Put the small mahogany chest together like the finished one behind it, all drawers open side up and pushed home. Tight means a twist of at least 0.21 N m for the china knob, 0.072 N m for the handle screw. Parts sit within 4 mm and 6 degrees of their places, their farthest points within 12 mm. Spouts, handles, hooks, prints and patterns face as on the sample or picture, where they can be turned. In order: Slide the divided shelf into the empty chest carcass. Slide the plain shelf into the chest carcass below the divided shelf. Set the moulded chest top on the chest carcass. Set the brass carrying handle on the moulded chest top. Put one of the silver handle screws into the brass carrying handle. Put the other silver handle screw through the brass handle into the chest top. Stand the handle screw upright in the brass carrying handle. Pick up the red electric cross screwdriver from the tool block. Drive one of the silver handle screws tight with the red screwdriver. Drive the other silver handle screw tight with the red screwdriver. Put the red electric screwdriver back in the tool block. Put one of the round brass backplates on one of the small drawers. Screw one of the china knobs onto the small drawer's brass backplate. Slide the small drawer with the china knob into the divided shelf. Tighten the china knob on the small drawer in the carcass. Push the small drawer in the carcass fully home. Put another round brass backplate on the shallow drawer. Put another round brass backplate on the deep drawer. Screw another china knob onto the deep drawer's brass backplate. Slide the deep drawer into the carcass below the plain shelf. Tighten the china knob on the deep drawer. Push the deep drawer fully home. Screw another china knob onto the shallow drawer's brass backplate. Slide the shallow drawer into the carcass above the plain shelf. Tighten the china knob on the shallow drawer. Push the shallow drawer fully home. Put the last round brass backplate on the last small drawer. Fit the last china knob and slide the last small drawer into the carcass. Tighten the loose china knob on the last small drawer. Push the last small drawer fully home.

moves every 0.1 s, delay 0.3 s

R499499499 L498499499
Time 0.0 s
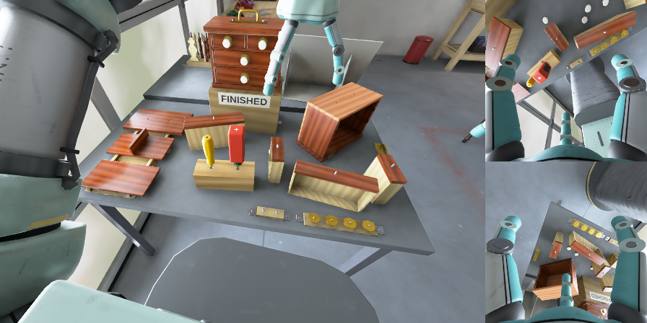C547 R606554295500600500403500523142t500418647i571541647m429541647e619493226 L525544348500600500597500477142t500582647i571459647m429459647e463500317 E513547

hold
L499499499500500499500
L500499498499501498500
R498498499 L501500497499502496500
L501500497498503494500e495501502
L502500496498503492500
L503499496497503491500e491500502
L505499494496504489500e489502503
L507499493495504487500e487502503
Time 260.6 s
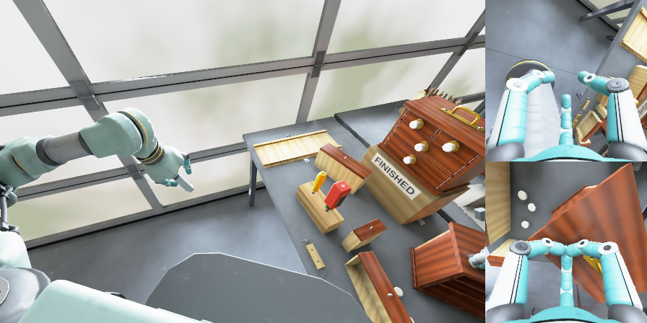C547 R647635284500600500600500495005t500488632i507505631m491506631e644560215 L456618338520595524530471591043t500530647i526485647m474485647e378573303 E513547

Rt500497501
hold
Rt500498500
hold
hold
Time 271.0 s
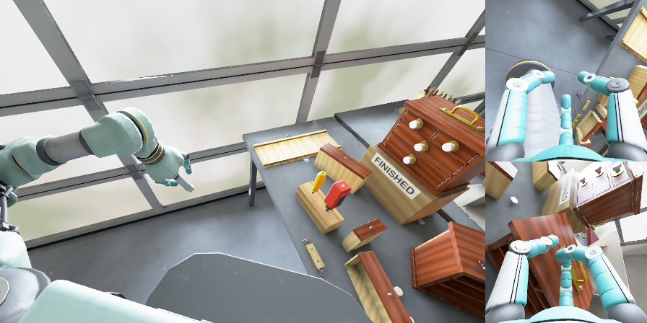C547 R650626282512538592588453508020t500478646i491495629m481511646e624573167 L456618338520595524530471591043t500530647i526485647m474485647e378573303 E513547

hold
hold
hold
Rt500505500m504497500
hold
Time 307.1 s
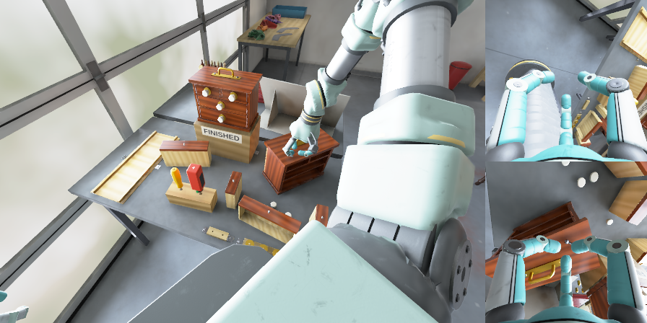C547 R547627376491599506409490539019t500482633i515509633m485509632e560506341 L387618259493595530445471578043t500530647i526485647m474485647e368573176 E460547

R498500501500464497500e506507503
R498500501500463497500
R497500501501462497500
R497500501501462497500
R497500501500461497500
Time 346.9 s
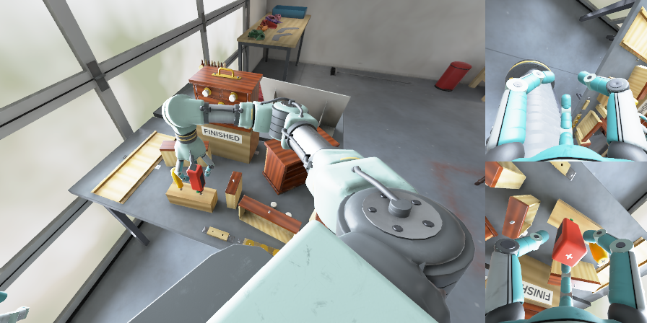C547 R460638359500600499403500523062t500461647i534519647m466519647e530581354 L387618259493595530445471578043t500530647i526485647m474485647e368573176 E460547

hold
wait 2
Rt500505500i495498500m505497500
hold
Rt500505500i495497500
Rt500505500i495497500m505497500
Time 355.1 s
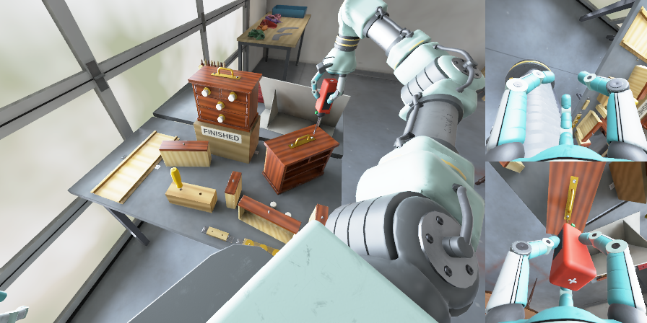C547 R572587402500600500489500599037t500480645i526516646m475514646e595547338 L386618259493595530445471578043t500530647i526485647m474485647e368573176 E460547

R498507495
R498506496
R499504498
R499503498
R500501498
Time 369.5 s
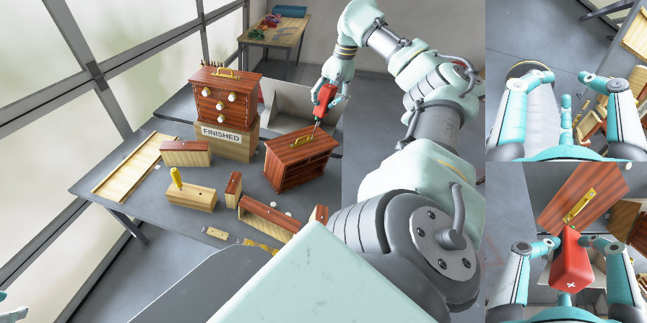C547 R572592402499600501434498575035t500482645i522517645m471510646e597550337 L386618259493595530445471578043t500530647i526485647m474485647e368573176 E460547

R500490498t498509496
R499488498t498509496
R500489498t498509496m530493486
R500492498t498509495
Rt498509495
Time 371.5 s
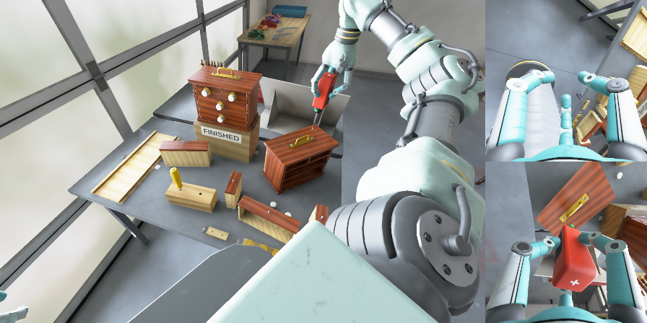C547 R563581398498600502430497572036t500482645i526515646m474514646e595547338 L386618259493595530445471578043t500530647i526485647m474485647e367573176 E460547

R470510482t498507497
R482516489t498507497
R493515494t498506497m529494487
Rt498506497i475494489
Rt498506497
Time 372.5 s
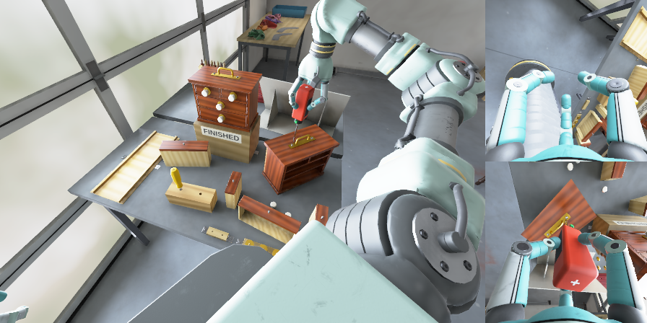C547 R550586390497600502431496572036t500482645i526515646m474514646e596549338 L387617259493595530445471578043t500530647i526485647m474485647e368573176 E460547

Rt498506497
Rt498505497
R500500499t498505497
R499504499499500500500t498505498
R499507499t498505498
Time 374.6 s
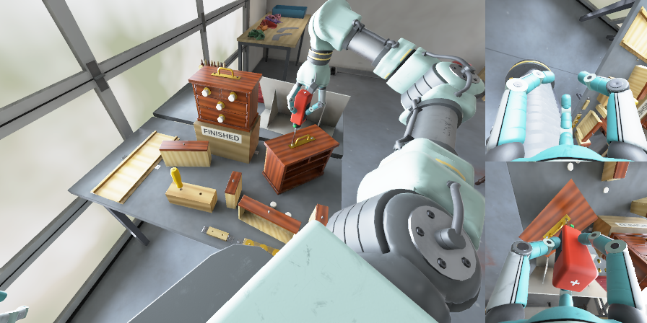C547 R550591391497600501431497572036t500482645i526515646m474514645e596550338 L387618259493595530445471578043t500530647i526485647m474485647e368573176 E460547

R501503499t498505498
Rt498505498
Rt498505498
Rt498505498
Rt498504498
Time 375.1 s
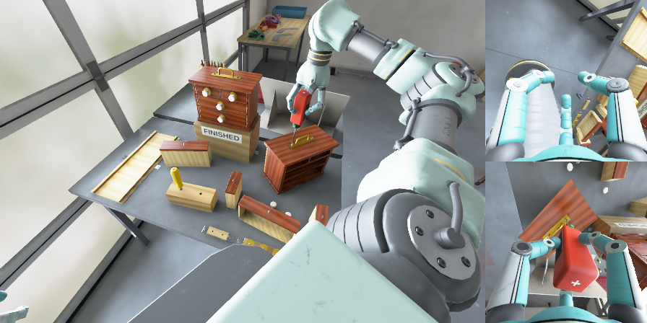C547 R550591391497600501431497572036t500482645i526515646m474514645e596550338 L386618260493595530445471578043t500530647i526485647m474485647e368573176 E460547

Rt498504498
Rt498504498
Rt499504498
Rt499504499
Rt499504499
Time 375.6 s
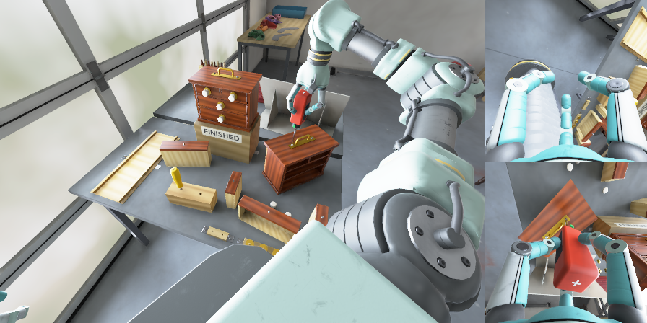C547 R549591391497600501431497572036t500482644i526515646m474514645e596550338 L387618260493595530445471578043t500530647i526485647m474485647e368573176 E460547

Rt499504499
Rt499505498
Rt499505498
Rt499504498
Rt499504498
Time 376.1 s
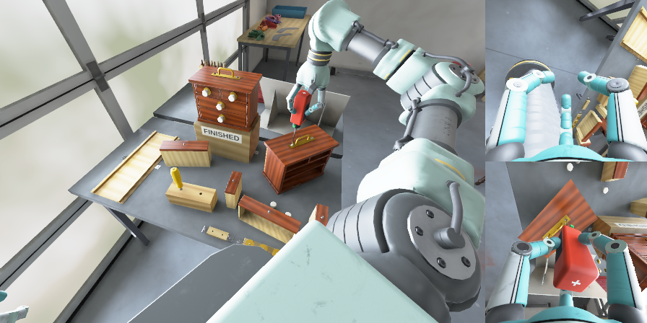C547 R550592391497600501431497572036t500482645i526515646m474514645e596550338 L386618260493595530445471578043t500530647i526485647m474485647e368573176 E460547

Rt499504498
Rt499504498
Rt499504499
Rt499504499
Rt499504498
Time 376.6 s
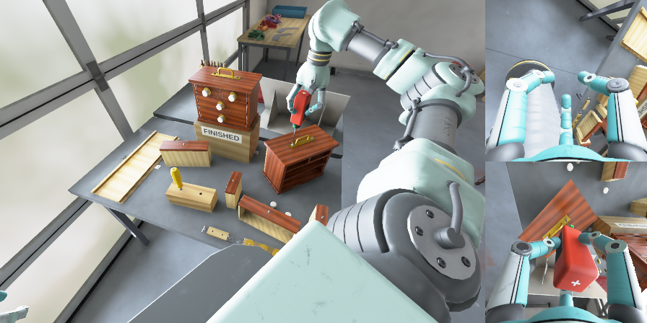C547 R550592391497600501431497572036t500482644i526515646m474514645e596550338 L386618260493595530445471578043t500530647i526485647m474485647e368573176 E460547

Rt499504498
Rt499504498
Rt499504499
Rt499504499
Rt499504498
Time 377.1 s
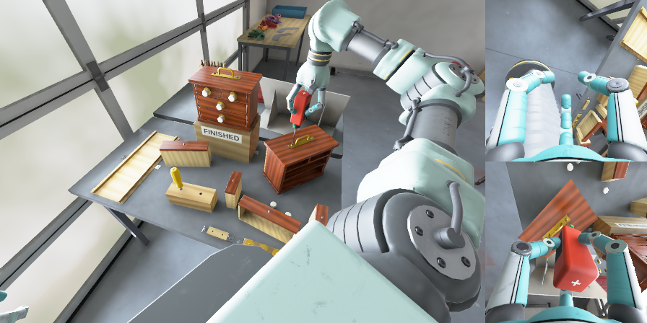C547 R550592391497600501431497572036t500482644i526515646m474514645e596550338 L386618260493595530445471578043t500530647i526485647m474485647e368573176 E460547

Rt499504498
Rt499504498
Rt499504499
Rt499504499
Rt499504498
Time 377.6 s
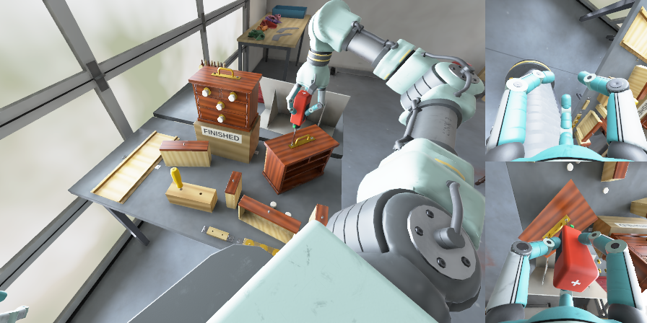C547 R550592391497600501431497572036t500482644i526515646m474514645e596550338 L386618260493595530445471578043t500530647i526485647m474485647e368573176 E460547

Rt499504498
Rt499504498
Rt499504499
Rt499504499
Rt499504498
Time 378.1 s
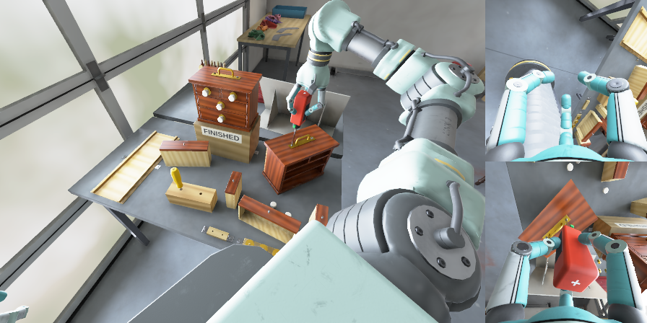C547 R550592391497600501431497572036t500482645i526515646m474514645e596550338 L386618260493595530445471578043t500530647i526485647m474485647e368573176 E460547

Rt499504498
Rt499504498
Rt499504498
Rt499504499
Rt499504499
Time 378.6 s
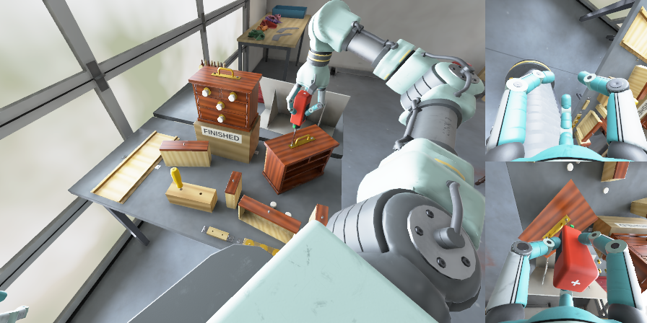C547 R550592391497600501431497572036t500482645i526515646m474514645e596550338 L387618260493595530445471578043t500530647i526485647m474485647e368573176 E460547

Rt499504499
Rt499504498
Rt499504498
Rt499504498
Rt499504498
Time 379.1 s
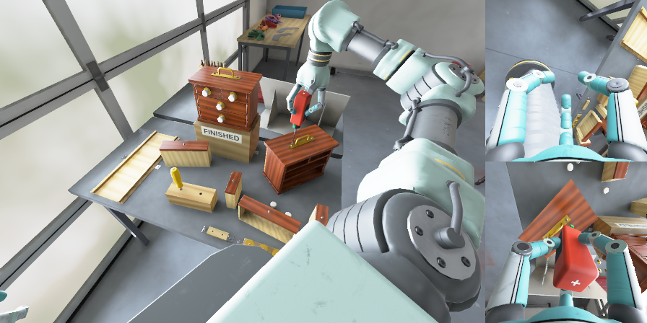C547 R550592391497600501431497572036t500482645i526515646m474514645e596550338 L387618260493595530445471578043t500530647i526485647m474485647e368573176 E460547

Rt499504498
Rt499504499
Rt499504499
Rt499504498
Rt499504498
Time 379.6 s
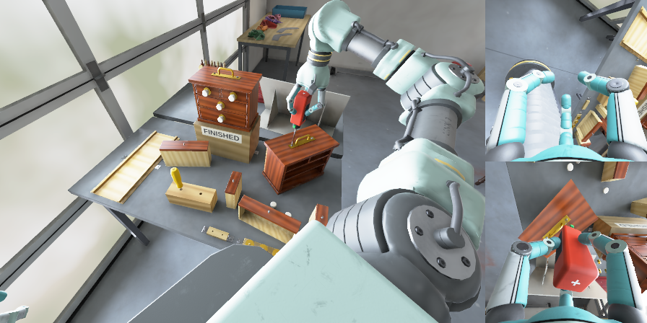C547 R550592391497600501431497572036t500482645i526515646m474514645e596550338 L387618259493595530445471578043t500530647i526485647m474485647e368573176 E460547

Rt499504498
Rt499504499
Rt499504499
Rt499504498m529494487
Rt499504498
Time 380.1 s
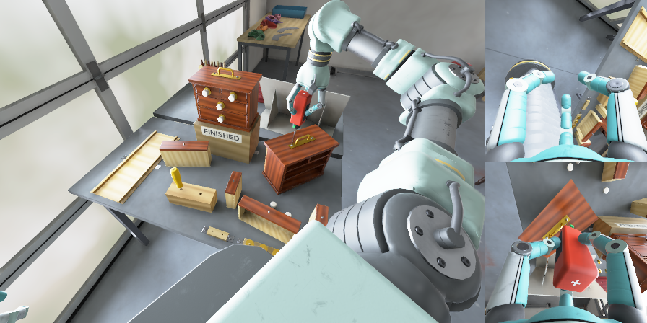C547 R550592391497600501431497572036t500482645i526515646m474515645e596550338 L387618259493595530445471578043t500530647i526485647m474485647e368573176 E460547

R500501499t499504498
Rt499504498
Rt499504498m528492487
R501501498t499504499
Rt499504499i471497488
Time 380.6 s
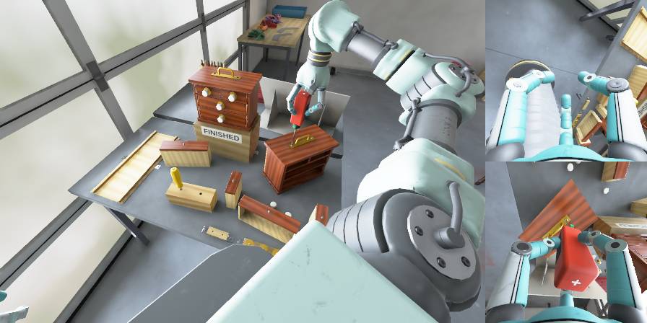C547 R550592391497600501430497572036t500482645i527513646m475516645e596550338 L386618259493595530445471578043t500530647i526485647m474485647e368573176 E460547

Rt499504498m526489487
Rt499505498i469501488m524486487
Rt499505498i469503489m522482488
Rt499506498i469505490m521479488
R499499498t499506498i469506490m520477488
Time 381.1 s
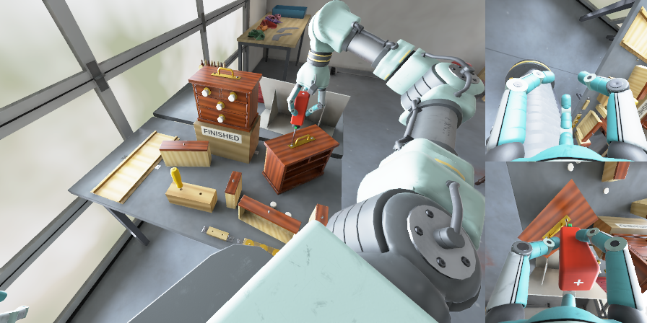C547 R550592391497600501430497571037t500482645i529507645m480524645e596550338 L386618259493595530445471578043t500530647i526485647m474485647e368573176 E460547

R499498498500501500500t499506498i469507490m519476488
R500497498500497500500t499507497m519475488
R500498498500492500500t499507497i469508490m518474487
R500498499500487500500t499507497m518473487
R500498499500486500500t499508496m518473487
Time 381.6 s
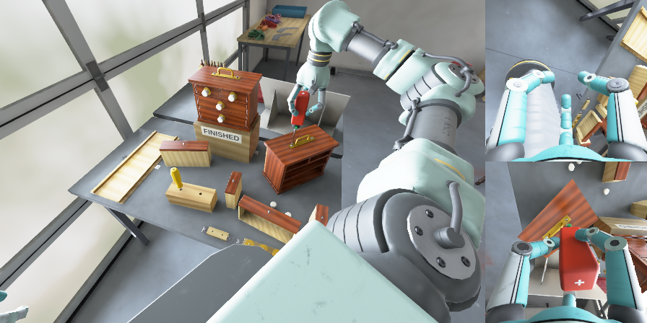C547 R550592391497600501427497568037t500482645i530507645m479524645e596550338 L386618259493595530445471578043t500530647i526485647m474485647e368573176 E460547

R501498499500490500500t499508496i471506490
R501498499500495500500t499509496i474503491m523480487
Rt499509496i476501491
Rt499509496
Rt499509496m526484487
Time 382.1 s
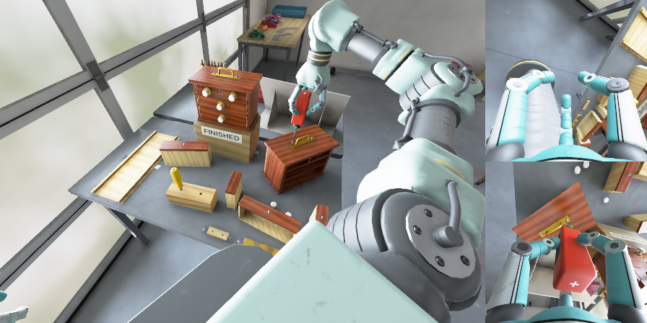C547 R550592391497600500417497556036t500481645i524513645m472514646e596550338 L387618259493595530445471578043t500530647i526485647m474485647e368573176 E460547

Rt499509496
R500498498500498500500t499509496
R500498499500492500500t499509496
R500498499500485500500t499509496
R500498500500482500500t499508496i478500491
R500498499500483500500t499508496m528486486
R500498499t499508496i479497491m530488485
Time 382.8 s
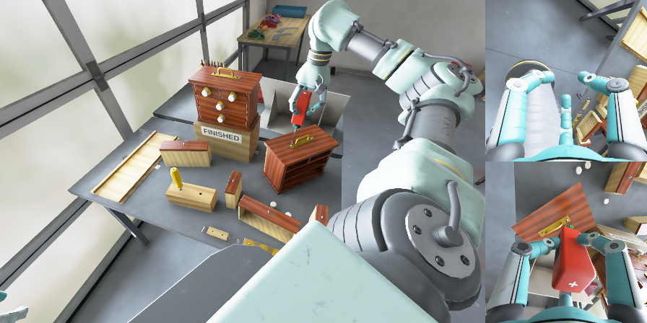C547 R550592391497600500414497551036t500481645i524514645m471513646e595550338 L387618259493595530445471578043t500530647i526485647m474485647e368573176 E460547

Rt499508497i480495492
Rt499507497m530491487
Rt499507497i480493492m530492487
Rt499507497m531493487
R500498498500499500500t498507496i480492491m531493486
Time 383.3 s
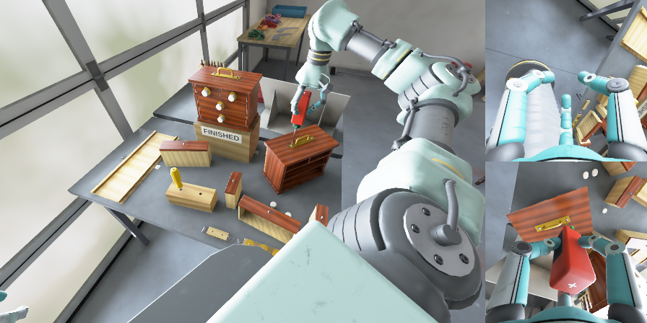C547 R550592391497600499406497535035t500482645i522517645m470510645e595550338 L387618259493595530445471578043t500530647i526485647m474485647e368573176 E460547

R500498499500495500500t498507497m531493487
R500498499501491500500t498507497i479492491m531494487e498497501
R500496499501491500500t498507497i479491491
R500494498t498507497m531495487
R500492498t498507497i479491490
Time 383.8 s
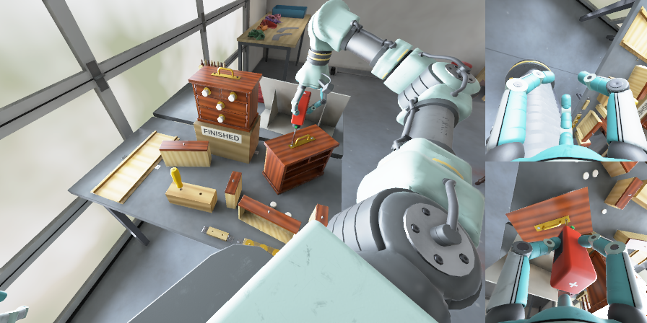C547 R550592392497600499405497531035t500482645i523517645m471510645e595550339 L387618259493595530445471578043t500530647i526485647m474485647e368573176 E460547

R500491498t498507497
R500490498t498507497
R500490498t498507497i477493490m530493486
R500492498500500500500t498507497
Rt498507497m530494486
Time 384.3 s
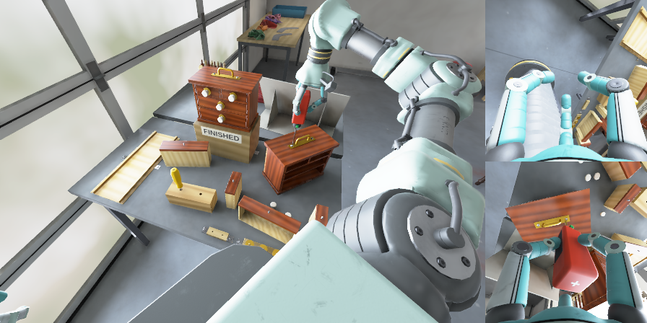C547 R550590392497600500404497526035t500482645i525515646m473513645e595549338 L387618259493595530445471578043t500530647i526485647m474485647e368573176 E460547

Rt498506497
Rt498506497i476493489
Rt498506497
Rt498506498
Rt498506498
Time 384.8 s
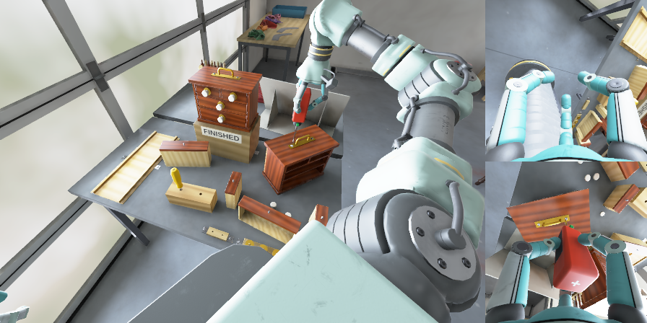C547 R550589392497600499404497526035t500482644i525515646m473513645e594549339 L387618259493595530445471578043t500530647i526485647m474485647e368573176 E460547

Rt498506498
R499491498t498506498i475493489m530494487
R498479497t498505498
R487473493t498505498
R468480486500501501500t498505497
R448494478t498505497m530495486
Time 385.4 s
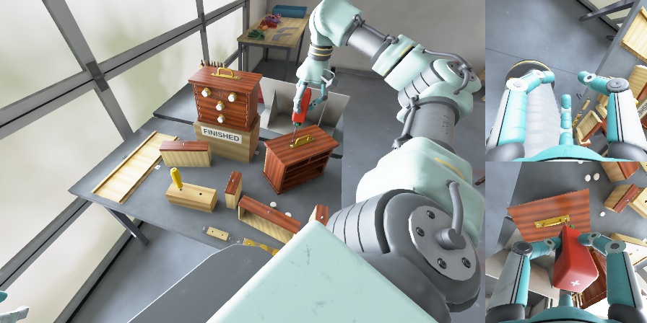C547 R550588391497600499404497526035t500482645i525515646m473513645e594548339 L387618259493595530445471578043t500530647i526485647m474485647e368573176 E460547

R436506474t498505497
R431513472500501501500t498505498
R431516472t498505498
R432518471t498505498i474493488e464493519
R433519471500501501500t498505498i474494488m530494487
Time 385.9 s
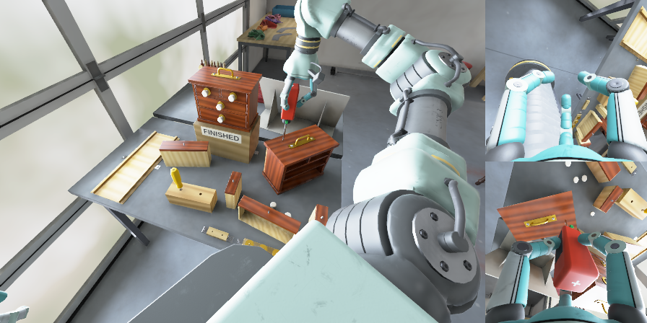C547 R533585385497600499404497527035t500482644i525515646m473514645e587546344 L386618259493595530445471578043t500530647i526485647m474485647e368573176 E460547

R433520472t498505498
R434522472t498505498
R434525473500501502500t498505498
R435527473t498504498
R436530474t498504498
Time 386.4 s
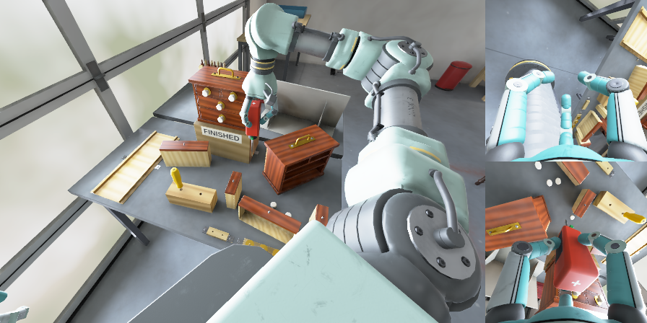C547 R505593374496600499404496529035t500482645i526515646m474514645e571544352 L387618259493595530445471578043t500530647i526485647m474485647e368573176 E460547

R438532474501501501500t498504498
R441535475t498505498
R446538477t498505498
R454537480500501502500t498504498
R466533485t498504498
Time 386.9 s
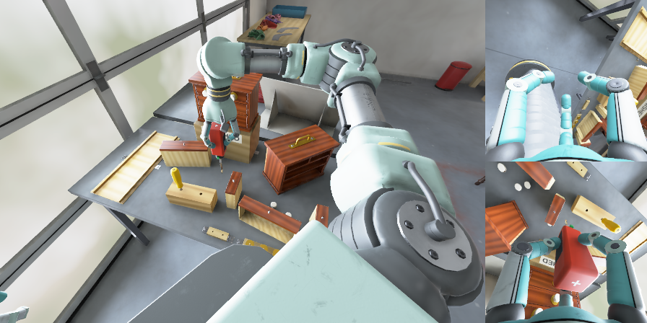C547 R477607364495600500405495530036t500482645i526515646m474514645e548547358 L387618259493595530445471578043t500530647i526485647m474485647e368573176 E460547

R479524490t498504498
R490513495t498504498
Rt498504498
Rt498504498
Rt498504498
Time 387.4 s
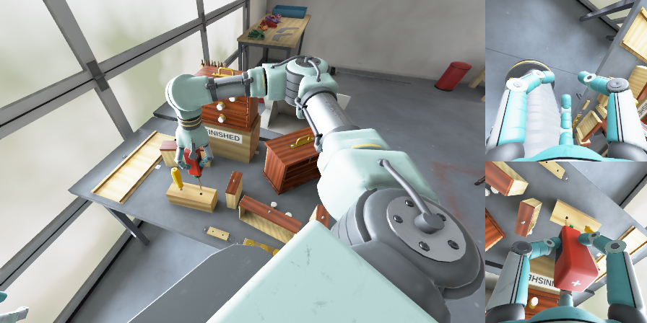C547 R461622357494600500405494531036t500482644i526515646m474514645e535555358 L387618259493595530445471578043t500530647i526485647m474485647e369573175 E460547

Rt498504498i473493488
Rt498504499
Rt498504499
Rt498505498
Rt498505498
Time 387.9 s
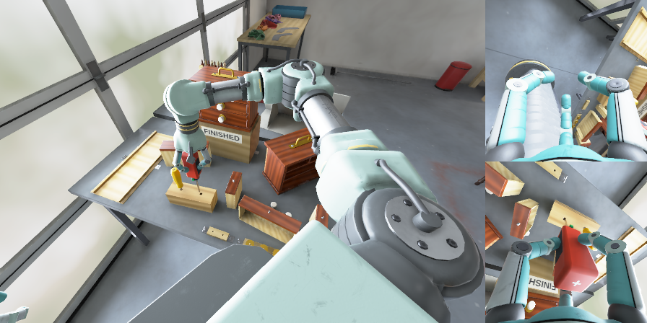C547 R460622357494600500405494531036t500482644i526515646m474514645e534555358 L387618259493595530445471578043t500530647i526485647m474485647e368573176 E460547

Rt498505498
Rt498504498
Rt498504498
Rt498504498
R502498500t498504498
R503499501t498504498
Rt498504498
Rt498504498
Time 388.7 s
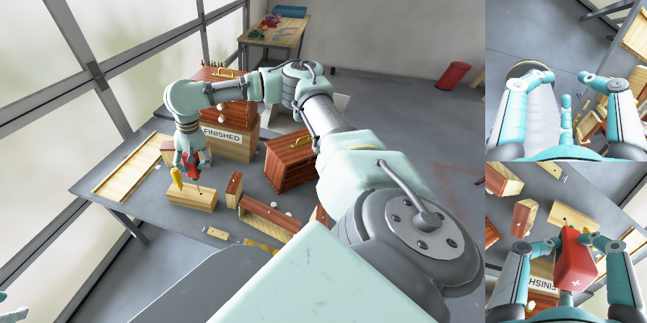C547 R460622357494600500405494531036t500482645i526515646m474514645e535555358 L387618259493595530445471578043t500530647i526485647m474485647e368573176 E460547

Rt498504498
Rt498504498
Rt498504498
Rt498504499
R501501499t498504499m530495487
R501507499500500499500t498505498
R500512499t498505498
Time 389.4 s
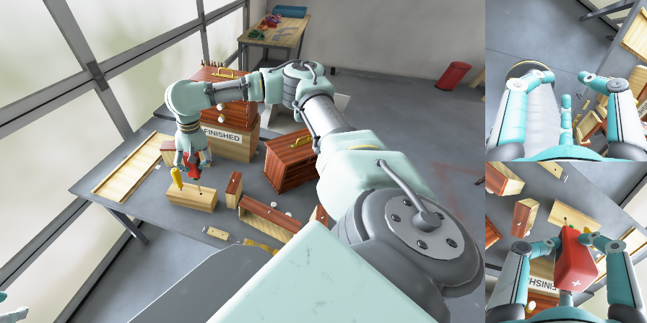C547 R461622357494600500405494531036t500482645i526515646m474514645e535556358 L387618259493595530445471578043t500530647i526485647m474485647e368573176 E460547

R500513499t498504498
R500515499501501500500t498504498
R501520499t498504498
R502526499t498504498
R502530500t498504498
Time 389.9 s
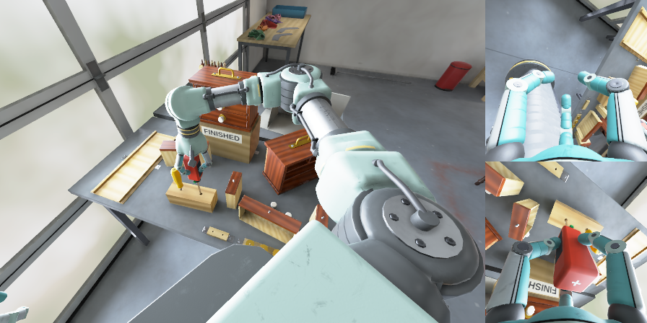C547 R461627357495600500405495531036t500482645i526515646m474514645e534558358 L387618259493595530445471578043t500530647i526485647m474485647e368573175 E460547

R501529500t498504498
R501525500t498504498
R501516499t498504498
R501508499t498504498
Rt498504499
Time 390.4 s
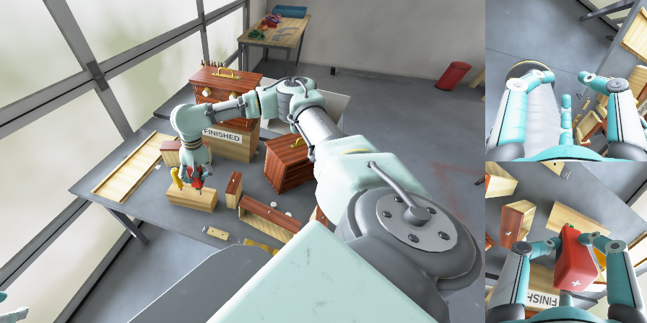C547 R461640358495600500405495532036t500482644i526515646m474514645e533566358 L387618259493595530445471578043t500530647i526485647m474485647e368573175 E460547

Rt498504499
Rt498504498
Rt498504498
Rt498504498 E503500
Rt498504498 E521500
Rt498504498 E551500
Rt498504498 E585500
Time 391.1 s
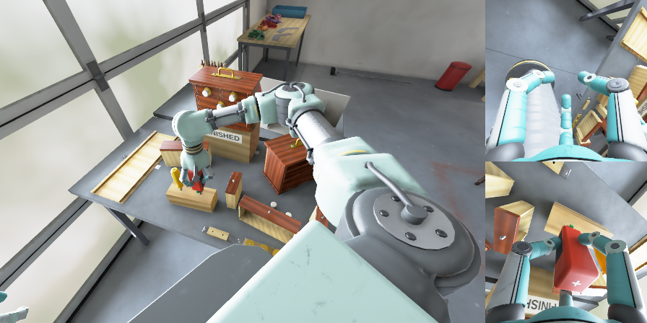C547 R461642358495600500405495532035t500482645i526515646m474514645e533568358 L387618259493595530445471578043t500530647i526485647m474485647e368573176 E460547

Rt498504499 E609500
Rt498504499 E614500
Rt498504498 E599500
Rt498504498 E566500
Rt498504498
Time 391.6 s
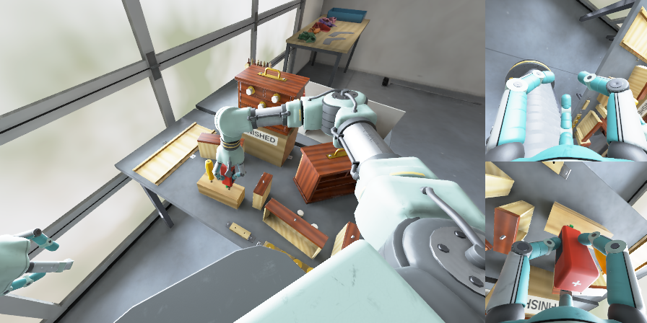C547 R513642362495600502425495566036t500482645i526515646m474514645e580568334 L407618300505595531479471593043t500530647i526485647m474485647e358573230 E483547

Rt498504498
Rt498504498
Rt498504498
Rt498504499
Rt498504499
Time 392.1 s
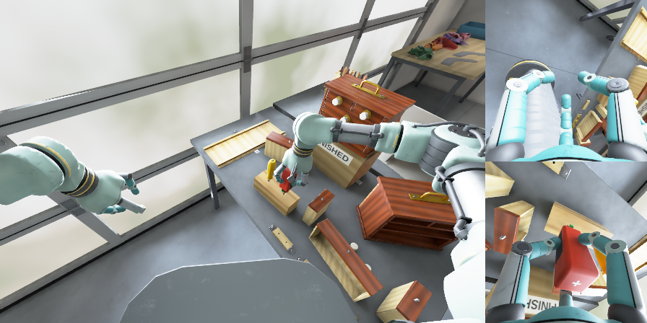C547 R543642356496600503442495581035t500482644i526515646m474515645e601568314 L425618319512595529501471596043t500530647i526485647m474485647e361573262 E496547

Rt498504498
Rt498504498 Lt500506502i505497502m495497502
Rt498504498 Lt500523505i519489505m481489505
Rt498504498 Lt500537503i534480503m466480503
Rt498504498 Lt500542498i538478498m462478498
Rt498504498 Li527484495m473484495
Rt498504498 Lt500517496
Rt498504498
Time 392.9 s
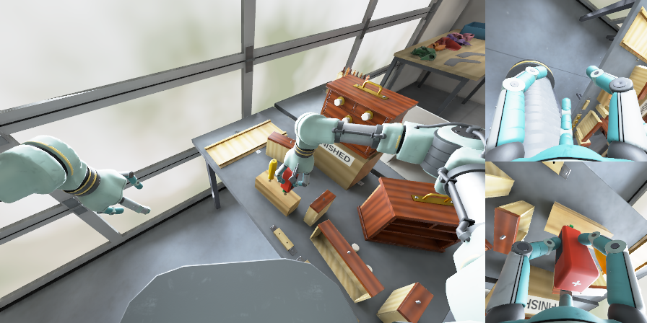C547 R543642356496600503442495581035t500482644i526515646m474515645e602568313 L426618319512595529501471596102t500559651i551471652m449471652e362573263 E496547

Rt498504499 Li502499499
R501499499t499503499i479492491m524493490 Lt500496500i498501500m502501500
Rt500501499i491498497m510498497 Lt500487500i490506500m510506500
Rt500499500i500501500m500501500
Rt500498500i501502500m498501500 Lt500490499i491505499m508505499
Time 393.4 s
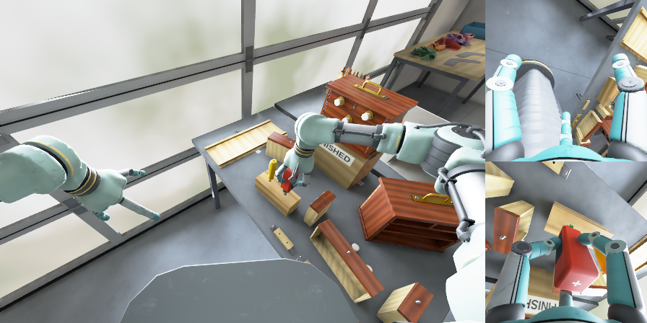C547 R543642356496600504442495581036t500482645i526515646m474514645e602568313 L426618319512595529501471596142t500582647i570460647m430459647e362573263 E496547

Rt500497500i502502500m498502500 Lt500494499i491505499m508505499
Rt500496500i503502500m497502500 Lt500494500i491506500m509505500
Rt500484501i510506500m490506500 Lt500495500i490506500m510506500
Rt500483502m492505501 Lt500493500i489506500m510506500
Ri504503500m496503501 Lt500492500i490506500m510506500
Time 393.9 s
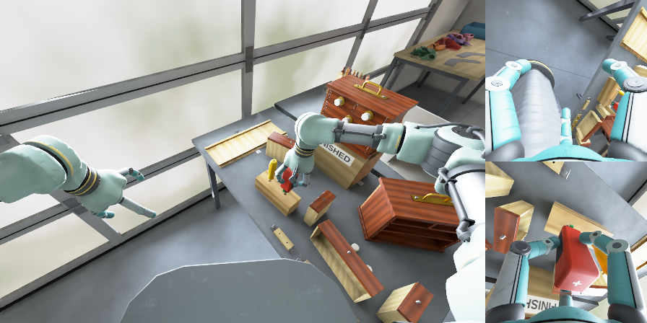C547 R543642356496600504442495581043t500478645i529516646m471516646e602568313 L426618320512595529501471596111t500566647i554469647m445469647e362573263 E496547

Rt500494501i499500501m501500501 Lt500492500i490506499m510506500
Lt500492500i490506495m510506496
Ri498499500 Lt500492500i490506491m510506492
Rt500499500 Lt500491500i488506488m511506487
Lt500489496i491505491m510505490
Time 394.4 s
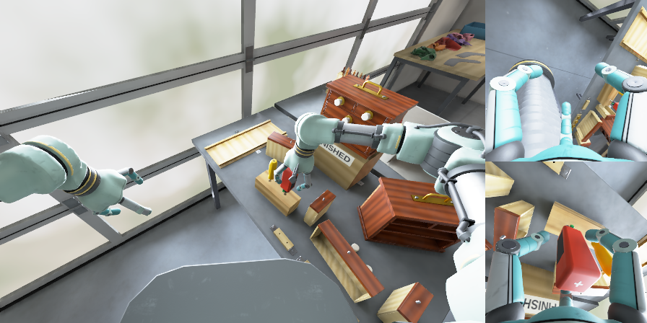C547 R543642356496600504442495581064t500461647i536521647m464520647e602568313 L426618319512595529501471596083t500555647i540477646m459477647e362573263 E496547

Lt500488492i497502495m504502494
Lt500488488i498501498m503502498
Lt500489491i499501499m500500499
Lt500491498i492504496m507504496
Lt500505505i499500500m501500500
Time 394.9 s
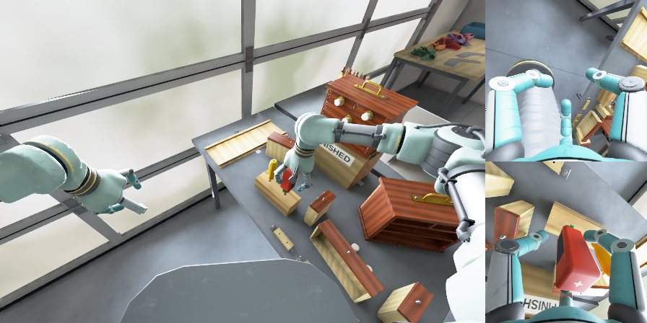C547 R543642356496600504442495581063t500460647i534520646m465520647e602568313 L426618319512595529501471596051t500538641i526485633m473484633e362573263 E496547

Lt500503501i501499501
Lt500499496
Lt500495495i496503498m505503498
Lt500489494i487508492m513508492
Lt500501499i501500500m500501500
